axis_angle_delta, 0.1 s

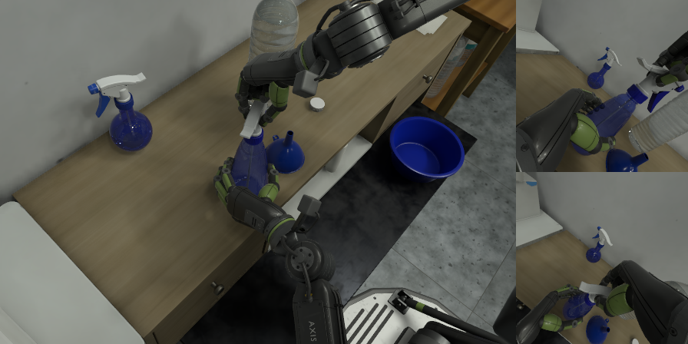R 546 110 214, -2 13 -99, 98 18 0, 3, tips 14 37 123, 17 63 125, 6 45 63, -10 43 56, -22 42 51. L 538 119 81, 60 -75 -26, -78 -63 0, 60, tips 16 -12 124, 21 -85 126, 5 -88 125, -12 -89 121, -27 -85 109. Camera 270 489 762, 31 -46 -83, -74 -67 9

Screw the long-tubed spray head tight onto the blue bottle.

right position: -0.1 0.1 -0.1; rotation: 0.27 0.00 -0.96 25.9; gripper: 0.0; thumb: 0.6 2.7 -1.3; index: 0.4 -2.9 -1.2; middle: 0.0 0.0 0.0; ring: 0.0 0.0 0.0; little: 0.0 0.0 0.0
left position: 0.0 0.1 -0.1; rotation: 0.63 0.53 0.57 0.3; gripper: 4.5; thumb: -0.3 -1.9 -0.3; index: -0.1 0.9 0.0; middle: 0.0 0.6 0.0; ring: 0.0 0.4 0.0; little: 0.0 0.0 0.0
